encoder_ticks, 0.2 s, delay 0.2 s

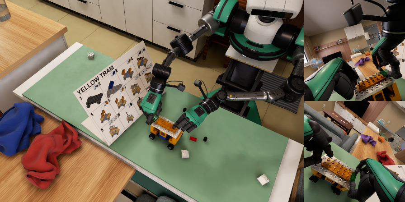R joints 89 22 -40 52 43 -77 17, 761 -222 111, -3 8 -100, 100 -2 -4, 16, tips 17 25 107, 18 67 107, 6 45 62, -10 43 55, -22 42 50. L joints 95 9 -82 64 14 -35 87, 769 -116 144, 53 -43 -73, -79 4 -61, 0, tips 21 -44 80, 17 -48 124, 6 -44 74, -10 -40 66, -22 -39 59. Torso joints 149. Base. Camera 1292 96 1017, -53 -33 -78, -53 85 0
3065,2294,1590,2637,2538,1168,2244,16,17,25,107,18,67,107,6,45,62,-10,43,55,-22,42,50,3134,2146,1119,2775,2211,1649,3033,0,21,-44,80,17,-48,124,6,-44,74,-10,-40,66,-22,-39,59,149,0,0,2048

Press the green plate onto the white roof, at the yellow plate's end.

3089,2277,1545,2633,2486,1147,2239,0,17,34,103,19,57,103,6,44,63,-10,43,55,-22,42,50,3133,2155,1120,2780,2215,1652,3029,0,22,-45,81,17,-47,125,6,-44,74,-10,-40,66,-22,-39,59,149,0,0,2048
